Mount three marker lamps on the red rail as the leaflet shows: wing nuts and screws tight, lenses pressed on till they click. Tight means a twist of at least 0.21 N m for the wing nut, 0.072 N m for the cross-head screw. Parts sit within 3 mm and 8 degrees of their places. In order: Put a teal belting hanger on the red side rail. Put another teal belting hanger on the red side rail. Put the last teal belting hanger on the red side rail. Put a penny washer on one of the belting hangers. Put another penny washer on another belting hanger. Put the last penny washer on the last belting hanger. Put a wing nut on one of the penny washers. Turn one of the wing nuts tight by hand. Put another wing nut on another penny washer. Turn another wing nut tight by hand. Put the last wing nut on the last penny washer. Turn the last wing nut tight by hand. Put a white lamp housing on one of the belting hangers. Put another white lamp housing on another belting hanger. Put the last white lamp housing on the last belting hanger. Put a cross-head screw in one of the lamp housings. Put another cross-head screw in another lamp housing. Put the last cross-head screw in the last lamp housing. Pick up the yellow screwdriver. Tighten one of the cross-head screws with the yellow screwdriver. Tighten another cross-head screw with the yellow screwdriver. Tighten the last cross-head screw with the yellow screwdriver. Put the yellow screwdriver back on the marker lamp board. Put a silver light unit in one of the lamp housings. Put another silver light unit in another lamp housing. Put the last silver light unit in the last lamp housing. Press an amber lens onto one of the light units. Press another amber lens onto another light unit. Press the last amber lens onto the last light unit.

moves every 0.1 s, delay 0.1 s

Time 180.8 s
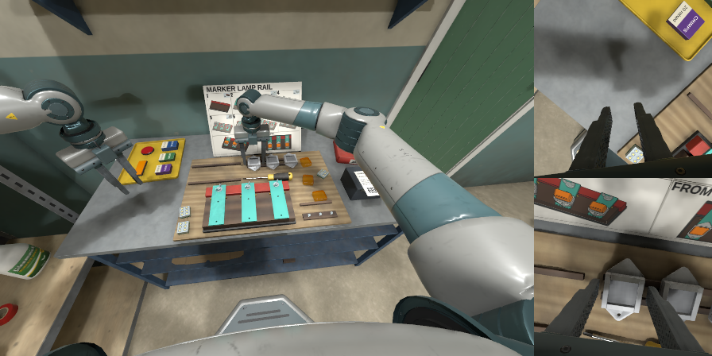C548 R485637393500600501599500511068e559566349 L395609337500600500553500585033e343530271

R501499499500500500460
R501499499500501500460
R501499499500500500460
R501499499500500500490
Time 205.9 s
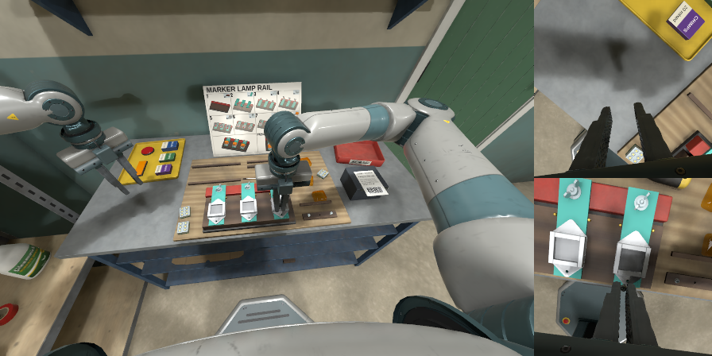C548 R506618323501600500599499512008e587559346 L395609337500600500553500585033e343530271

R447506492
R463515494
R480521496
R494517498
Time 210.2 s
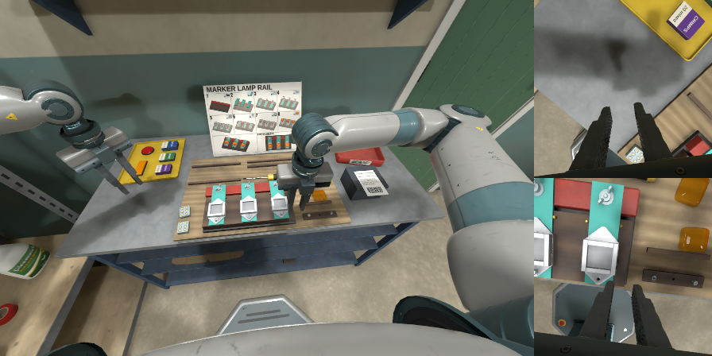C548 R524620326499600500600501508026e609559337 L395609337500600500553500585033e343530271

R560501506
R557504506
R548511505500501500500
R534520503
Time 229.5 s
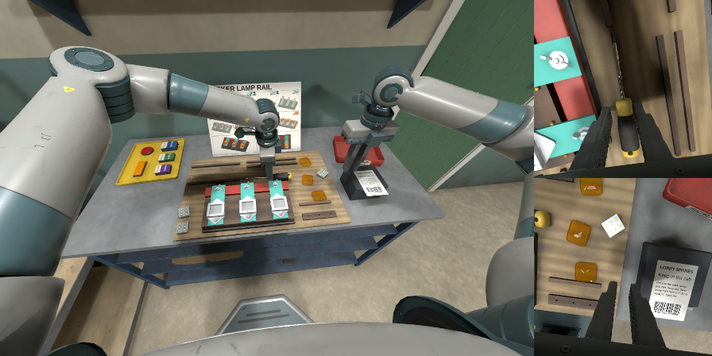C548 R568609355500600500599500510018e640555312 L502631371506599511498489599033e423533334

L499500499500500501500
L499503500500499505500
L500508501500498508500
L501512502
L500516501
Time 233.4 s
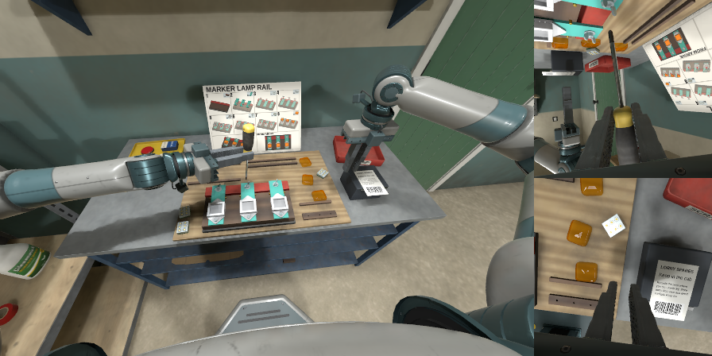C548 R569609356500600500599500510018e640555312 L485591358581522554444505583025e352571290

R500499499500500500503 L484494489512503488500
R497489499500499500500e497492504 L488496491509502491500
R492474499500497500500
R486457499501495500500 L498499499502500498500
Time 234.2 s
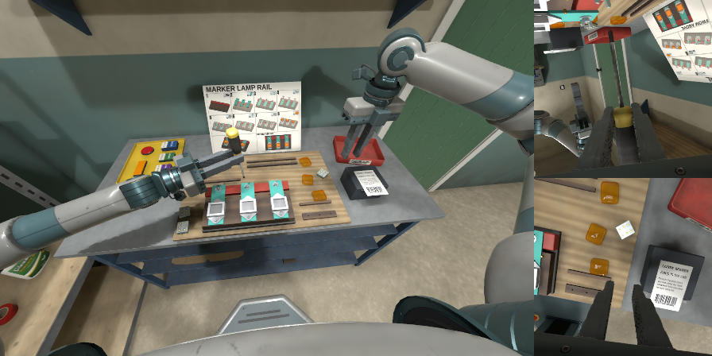C548 R562588356500600500598500518031e634540318 L479589354585500552448500585025e350591274

R471443497500493500504e475446511
R462451497500493500500e468453515
R453459497500492500503e462455517
R445472497500492500500e456462520
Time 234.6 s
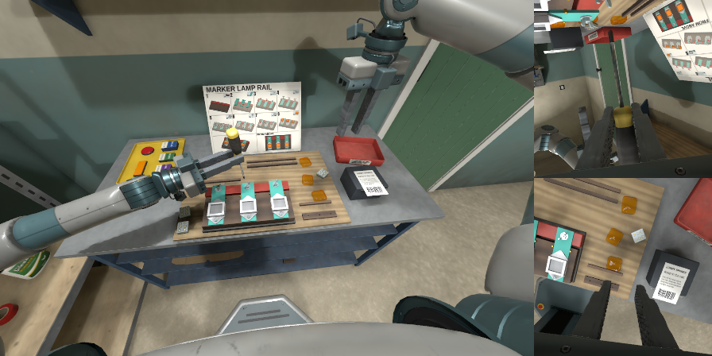C548 R552570355500600500597500526035e627525321 L479589354585500552448500585025e350592274

R440483497500493500504e452471523
R438492496500494500500e449482525
R437496496500494501503e447488525
R437499496500493501500e446491523
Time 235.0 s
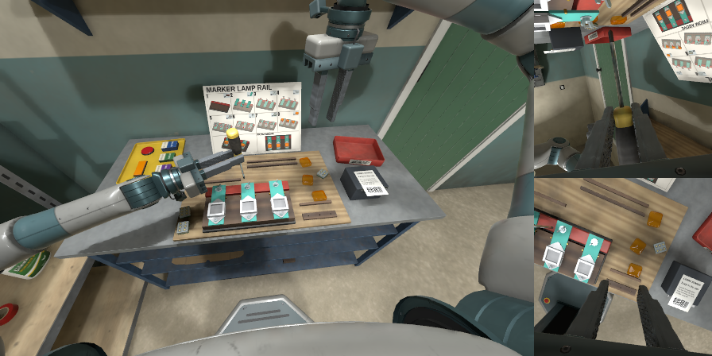C548 R528562354501600500593500536045e605512331 L480589354585500552448500585025e350592274

R437499496500493501504
R437499496501493501500
R436499496501494501503
R437500496501494501500
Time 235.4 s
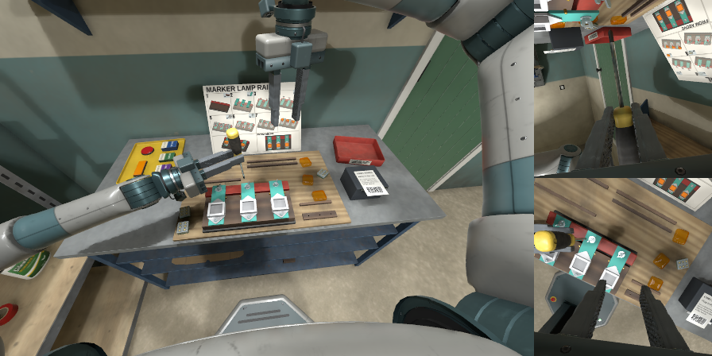C548 R508562354500600500590500543049e590510337 L480589354585500552448500585025e350592274

R438500497500494500500e440496510
R446499497500494500500
R456499497500495501500
R473499498501497501500
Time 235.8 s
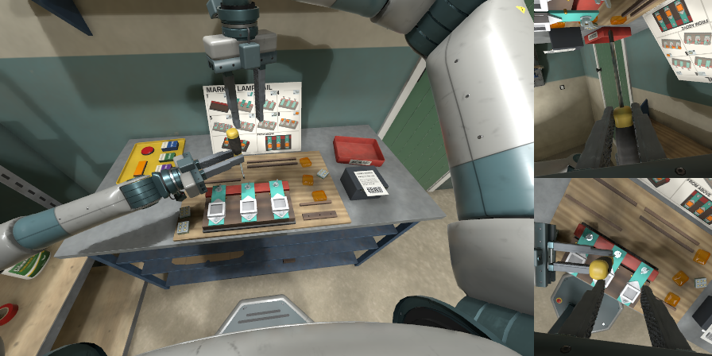C548 R483562353501600499586499550052e564508341 L480589354585500552448500585025e350592274

R488499499
R498499499
hold
hold
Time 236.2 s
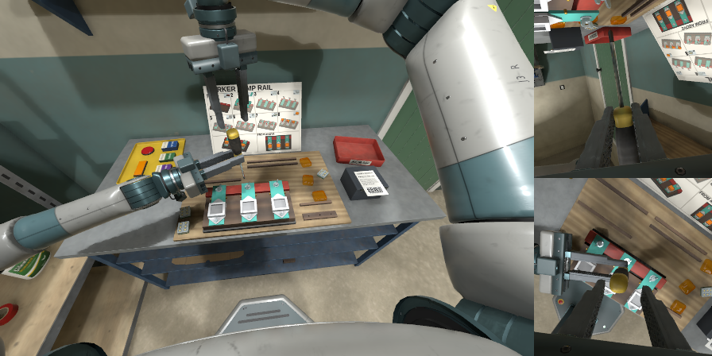C548 R478562352500600500585500552052e561508341 L480589354585500552448500585025e350592274

hold
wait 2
R503499499 L503499499
R504499499
L503499499
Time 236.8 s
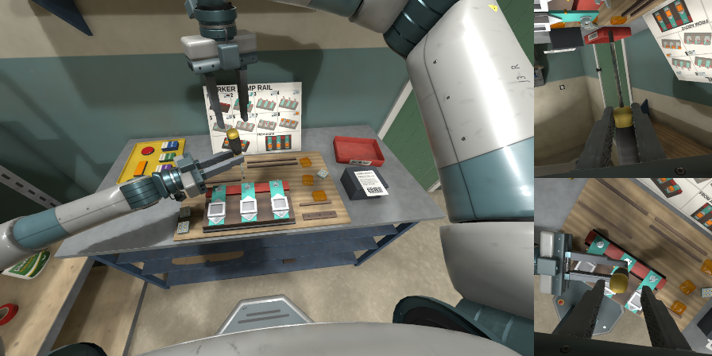C548 R478562352500600500585500552052e562508341 L480589354585500552448500585025e350592274

hold
hold
hold
R499513497
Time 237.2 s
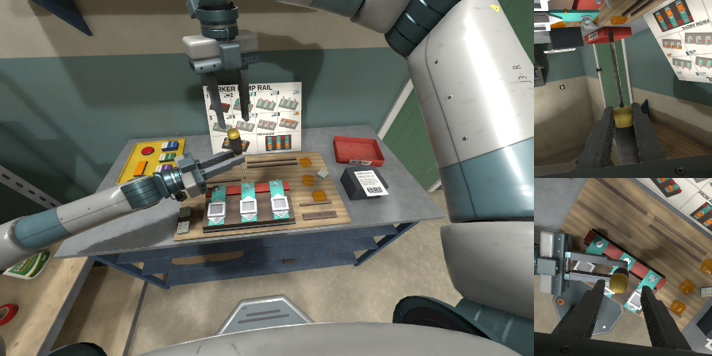C548 R479562352500600500585500552052e562508341 L480589354585500552448500585025e351592274

R497526496500500499496
R497536496
R498537498
R499537498e500520507
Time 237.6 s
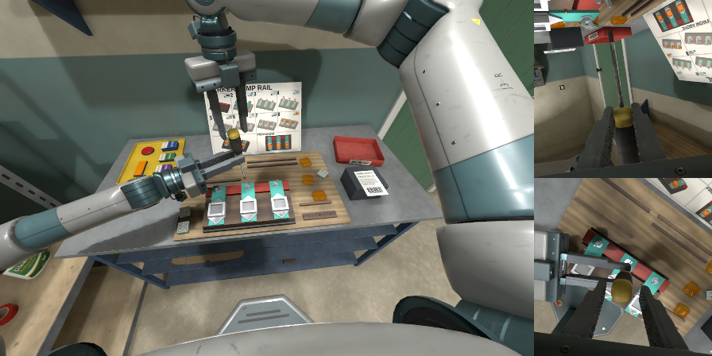C548 R477572352501600500585499552048e561512343 L480589354585500552448500585025e351592274

R501533499e503516505
R502521499e501510503
R501509499500500501497e501507502
hold
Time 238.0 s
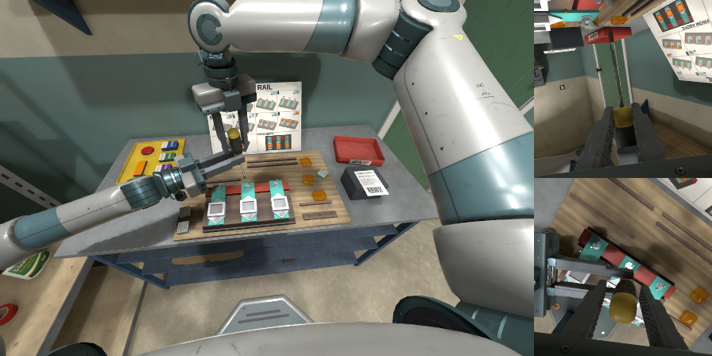C548 R477582352501600500585499552048e561518345 L480589354585500552448500585025e350592274

hold
hold
R502499499500500500460
R502499499500500500460
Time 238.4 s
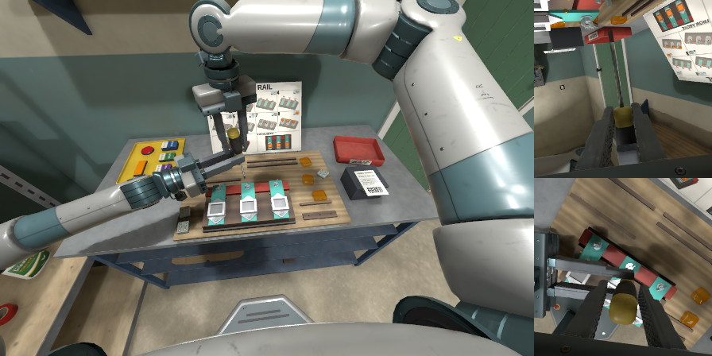C548 R477583352501600500586499552033e561518345 L480589354585500552448500585025e350592274

R501499498500500500490
R500499498500500500490
R500499498500500500490
hold
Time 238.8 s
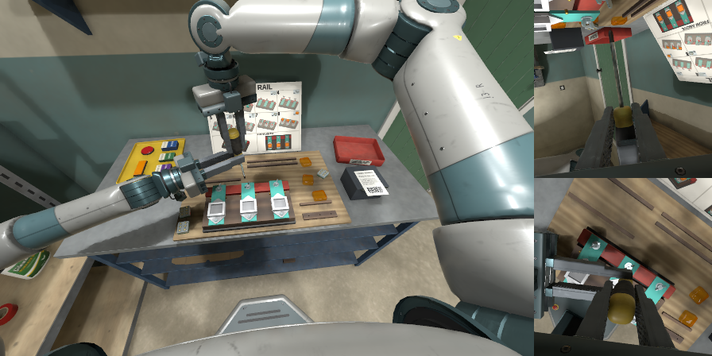C548 R477583352502600501586498552030e561518345 L480589353585500552448500585025e350591274

hold
hold
hold
L502498500500500499529
hold
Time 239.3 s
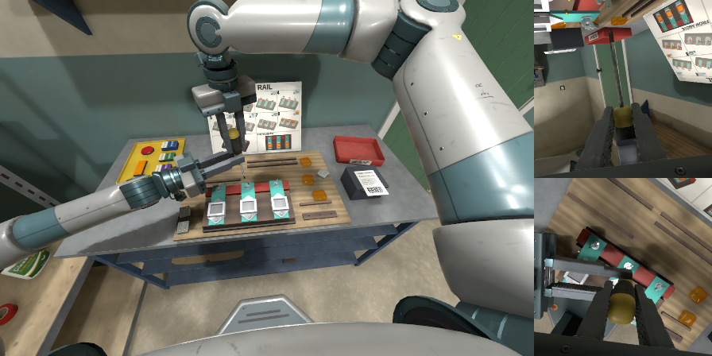C548 R477583352502600501586498552030e561518345 L480589353585501552448500585028e350591274

hold
hold
hold
Le501503499
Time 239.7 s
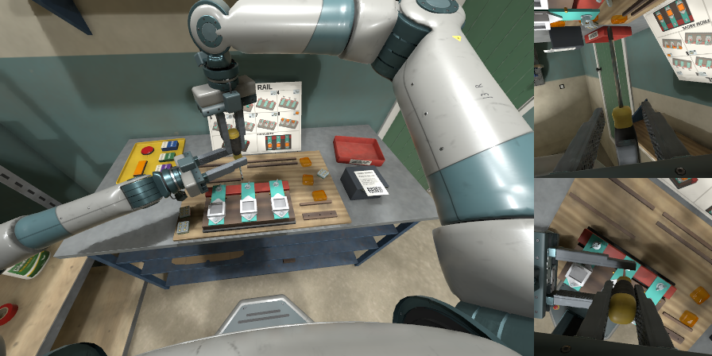C548 R477583351501600500586499552029e561518345 L480589354585500552448501585054e351592274

Le502506498
Le503508498
Le503509498
Le503509498
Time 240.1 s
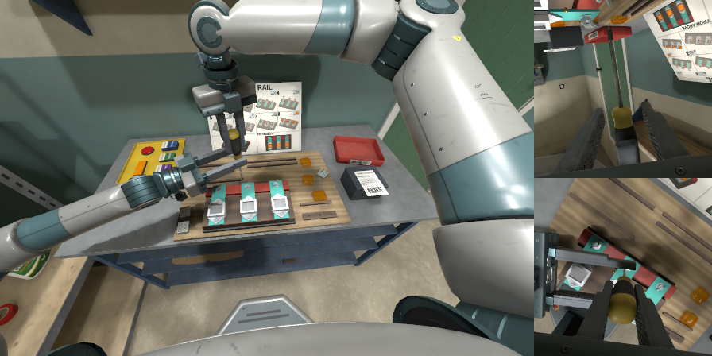C548 R477583351501600500586499552029e561518345 L480589354585500552448501585054e351595273

Le504510498
Le504511497
Le505512497
Le506513496
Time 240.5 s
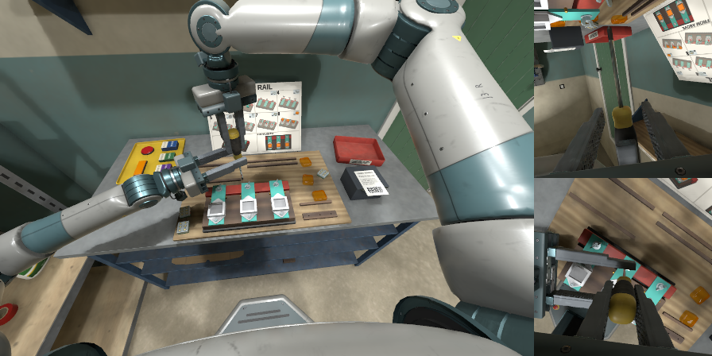C548 R477583351501600500586499552029e561518345 L480589354585500552448501585054e352597272

Le507515495
Le509518495
Le511521494
Le513525493
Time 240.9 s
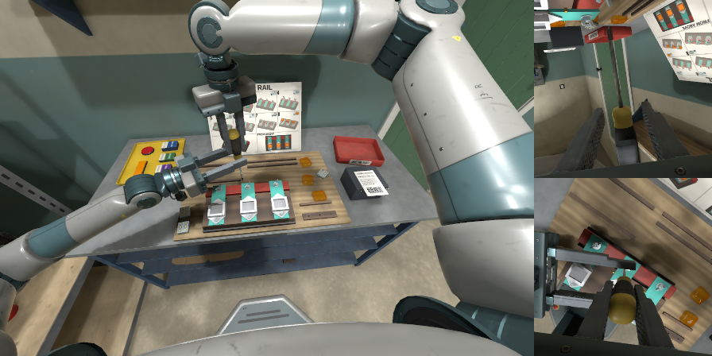C548 R477583352501600500586499552029e561518345 L480589354585500552448501585054e355603270

Le516528492
Le519531492
Le523533491
Le527536491
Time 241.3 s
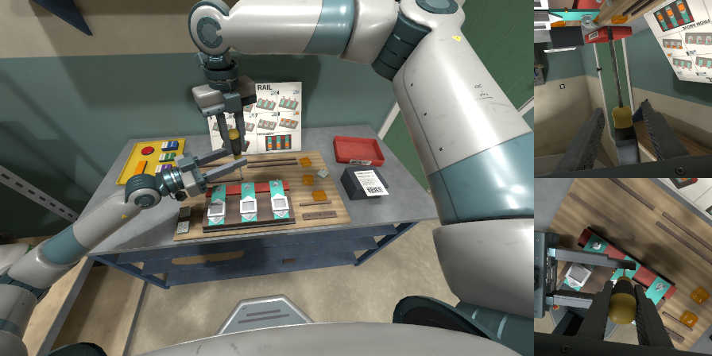C548 R477583352501600500586499552029e561518345 L480589354586500552448501586054e362616266

Le531537491
Le535538492
Le538537492
L492499494e523525487
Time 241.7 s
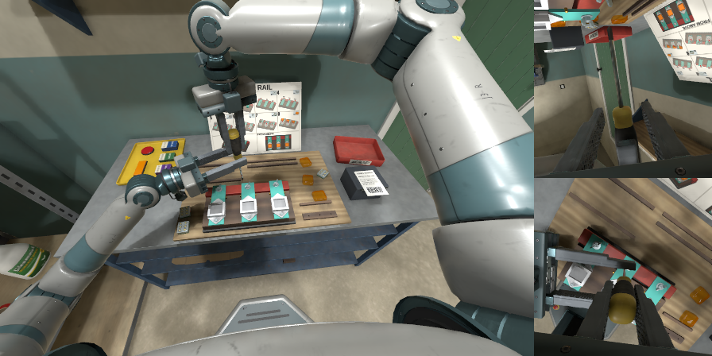C548 R477583352501600500586499552029e561518345 L480589354586500552448501586054e374630263

L480499486e498507478
L467500477e474490466
L458501471e463480455
R499498496500491500500 L456504466500501502500e460474449
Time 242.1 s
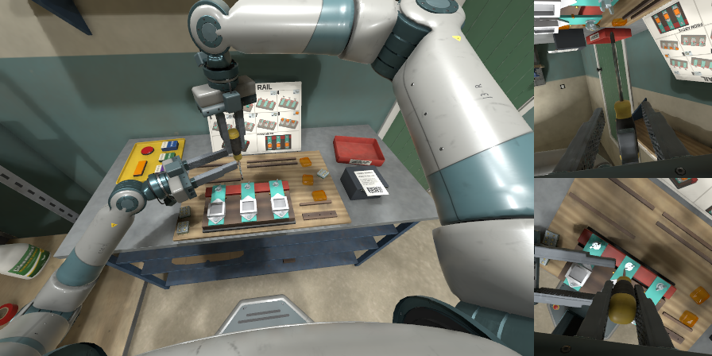C548 R477583351501600500586499552029e561518345 L472589348585500552448501585054e372631255

R498499493500479500500 L457508462499502504500e462471447
R496499489500465500500 L461512458497503506500e466469446
R494500486500453500500 L464516456496503507500e471469445
R492499483500446501500 L466517454496503508500e477468444
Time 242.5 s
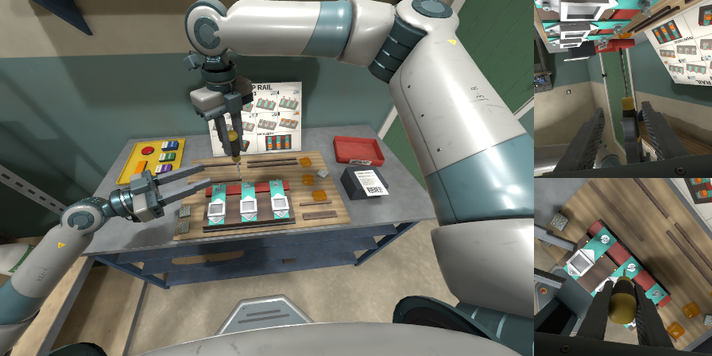C548 R476583349501600500566499575029e560519345 L456593334586506550450500586054e358621235

R492499482500443500500 L467519454496503508500e479464444
R492499482500442500500 L467519454495504508500e485465445
R492499482500442500500 L468519454495504508500e494473447
R492499483500442500500 L471517459496503508500
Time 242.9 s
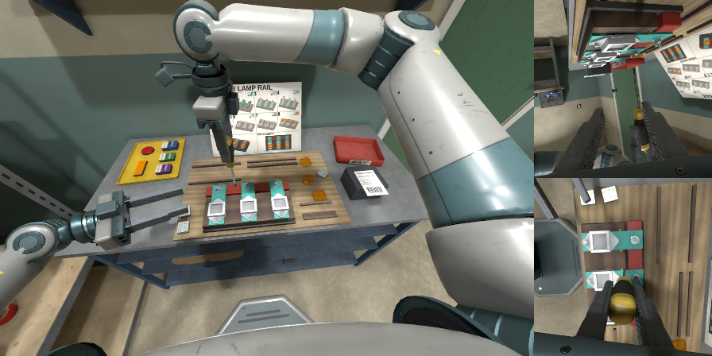C548 R472583343500600501499499600029e557523347 L443600318587517546453500588054e349608214

R492500482500442500500 L476514466497503507500
R491499482500442500500 L484509478
R492500482500442500500 L492504489498501502500
R492500482500442500500e486509501
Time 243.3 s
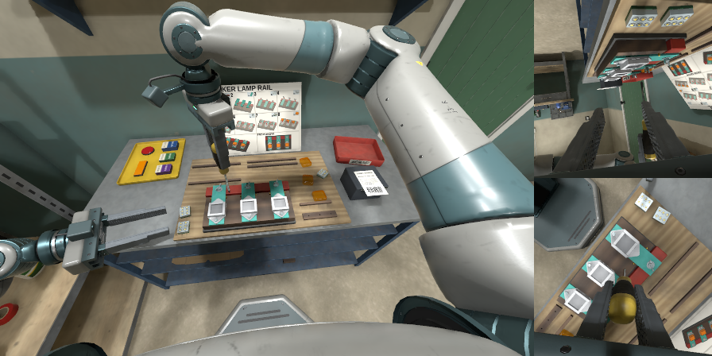C548 R469583337500600500432500573029e553528348 L434605307587525543455499590054e351603199

R492499482500442500500e486507500 L501500499
R492499482500443500500e489495498
R491499482500443500500e487493497
R492498482500442500500e487498498
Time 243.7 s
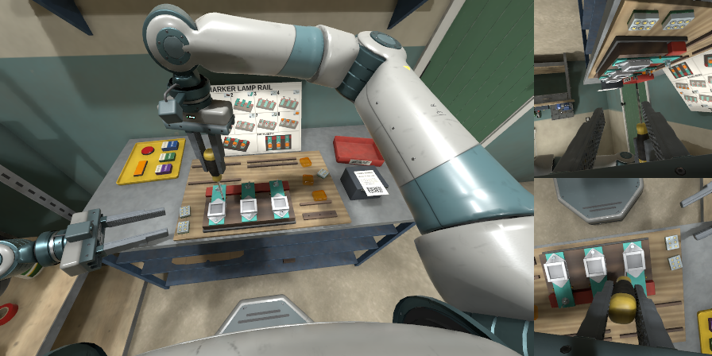C548 R465583331500600500400500509029e548530348 L434605307587526543456500590054e351602198

R492499482500442500500e485509500
R492500482500442500500e486500498
R492501483500442500500e488495497
R494502485500444500500e489499498
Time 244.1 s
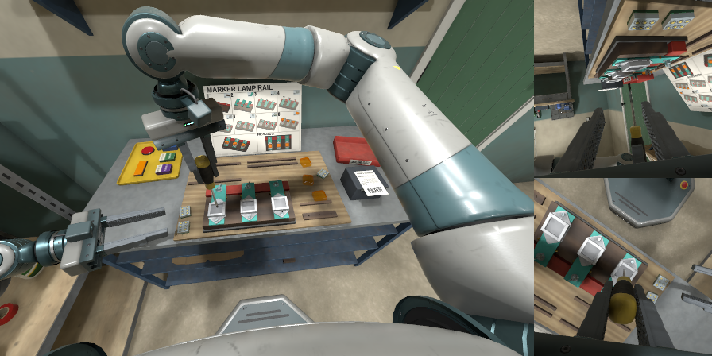C548 R462583324500600500427500432029e542528347 L434605307587526543456500590054e351602198

R495505486500448500500e488510500
R496512490500463500500e491517502
R497521492500480500500e493518502
R498519494
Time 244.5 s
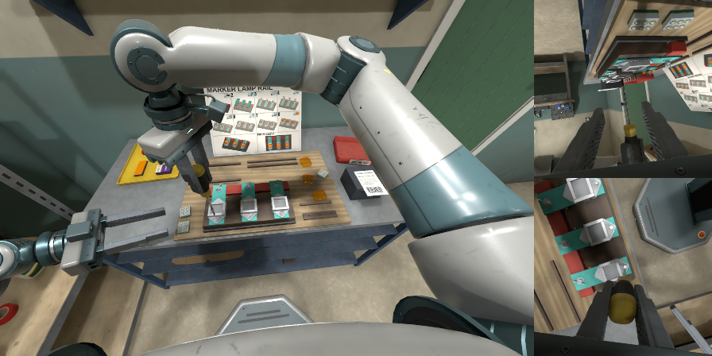C548 R460588320500600500469500405029e539533347 L434605307587526543456500590054e351602198

hold
R501502498
hold
hold
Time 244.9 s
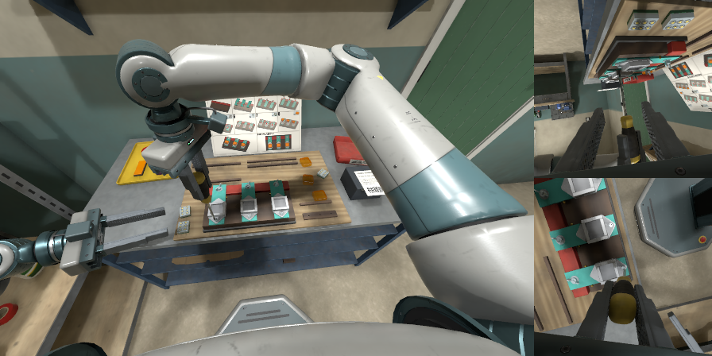C548 R459591319500600500470500405029e538534347 L434605307587526543456500590054e351602198

R502500500501501500500
R502501500502501499500
R502502500502500499500
R501504499501501500500
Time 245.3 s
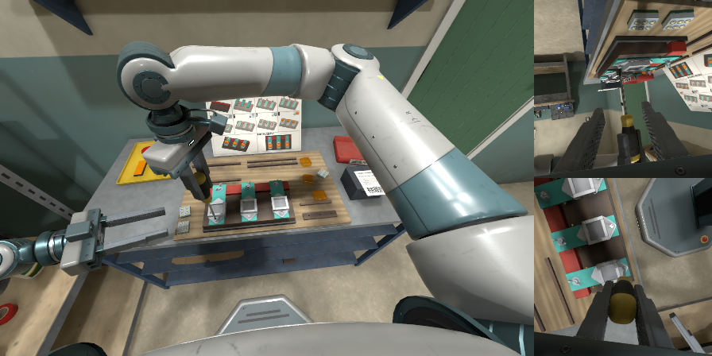C548 R460591319501600502469502405029e538534347 L434605307587526543456500590054e351602198

R501505499501508500500
R501504499500518500500
R502503499500536500500
R502503499500552500500
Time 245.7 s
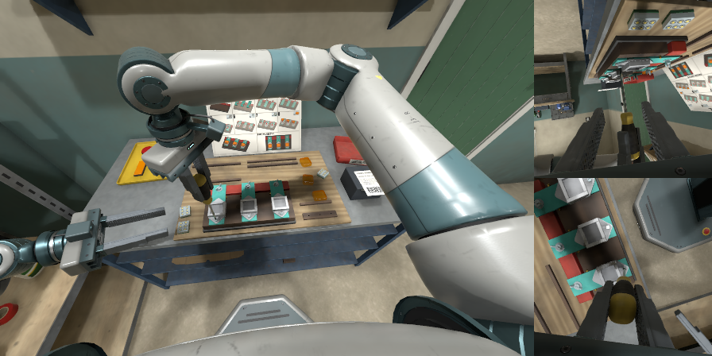C548 R459592320501600502456502410029e538534347 L434605307587526543456500590054e351602199

R502503499500563500500e499490498
R502503499500567500500
R502503499500568500500
R502503499499568500500e503488498
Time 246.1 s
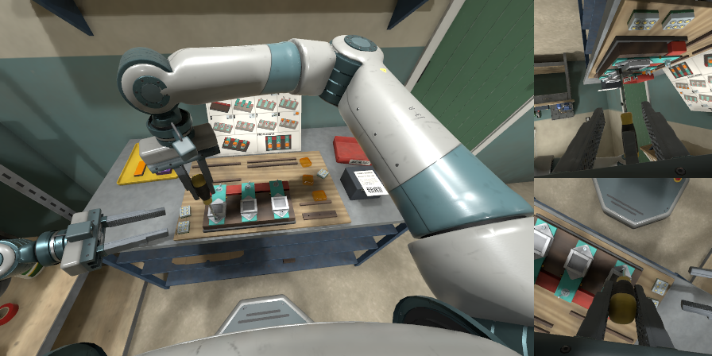C548 R459593319502600501406502467029e538531347 L434605307587526543456500590054e351602199

R502503499499568499500
R501502499500568499500
R502502498500568499500e500485496
R502502498500568499500
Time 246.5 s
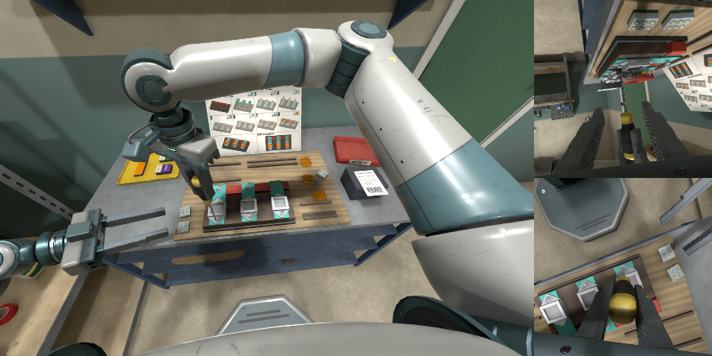C548 R459593319501600498413502550029e540526346 L434605307587526543456500590054e351602199

R502502499499567500500e504484496
R502502499499567500500
R501502499499568499500
R501502499499568499500e500480493
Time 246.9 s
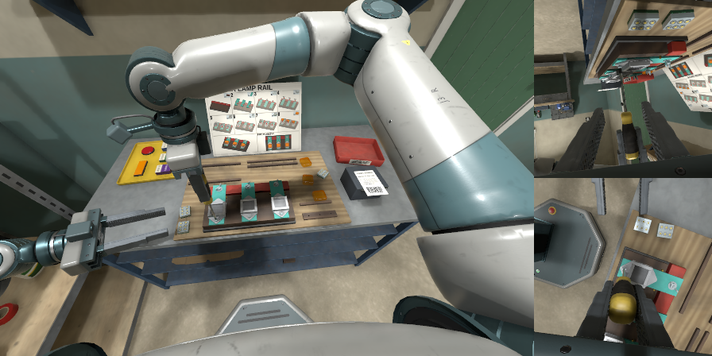C548 R459593319499600498481502598029e541519344 L434605307587526543456500590054e350602199

R501502499499568499500
R501502498499568500500
R501502498500568500500e498477490
R501502498499567500500
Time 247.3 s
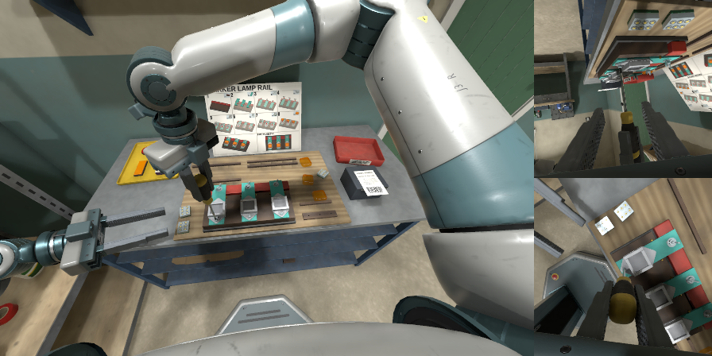C548 R459593319498600499562502578029e542511342 L434605307587526543456500590054e350602199

R501502499499567500500e496474487
R501502499499568500500
R501502499500568501500
R501501499500563501500e492475484
